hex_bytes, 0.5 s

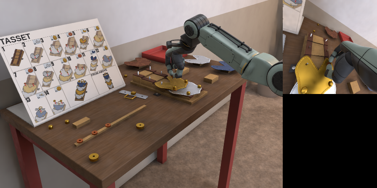R 130 436 1070, 0 100 0, -32 0 95, 4, tips 23 38 129, 25 68 131, 8 53 78, -13 50 69. Base. Camera 1277, 0 43 90, 100 1 0

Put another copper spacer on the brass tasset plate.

801802856800800800FFF800800800800800800800800800800800800800800800
